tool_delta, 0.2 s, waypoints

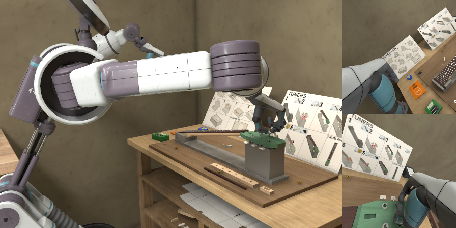R 358 389 1279, 0 100 0, 100 0 5, 0, tips 24 43 134, 27 72 135, 9 55 84. L -82 214 1880, 0 100 0, -94 0 -35, 42, tips 21 -16 153, 21 -101 155, 9 -55 92. Base. Camera 566, -1 23 97, 100 4 0

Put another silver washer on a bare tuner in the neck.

R500500505500500500501t500503499i500497498m500500500 L500500500500500500499t500500500i500501500m500500500 B500500500
